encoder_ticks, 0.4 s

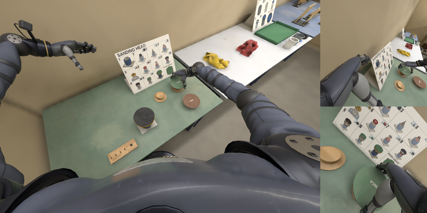R joints 49 36 -60 65 69 -44 -17, 651 -228 62, 0 0 -100, 82 57 0, 96, tips 16 -20 119, 21 115 119, 4 113 121, -13 109 120, -28 106 101. L joints 66 54 -57 70 119 -62 3, 630 270 343, -19 -72 -66, -97 26 0, 96, tips 15 28 114, 21 -121 115, 4 -122 116, -12 -122 112, -28 -118 92. Torso joints 857. Base. Camera 116 -9 690, 48 -7 -87, -14 -99 0
2609,2453,1366,2784,2838,1551,1855,96,16,-20,119,21,115,119,4,113,121,-13,109,120,-28,106,101,2802,2668,1405,2845,3405,1344,2087,96,15,28,114,21,-121,115,4,-122,116,-12,-122,112,-28,-118,92,857,0,0,2048

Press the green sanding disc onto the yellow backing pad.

2605,2508,1364,2974,2732,1490,2046,96,13,-7,123,20,100,124,4,107,123,-12,106,121,-28,106,102,2802,2669,1405,2847,3405,1345,2088,96,16,27,114,21,-122,114,4,-122,116,-12,-122,112,-29,-118,92,857,0,0,2048
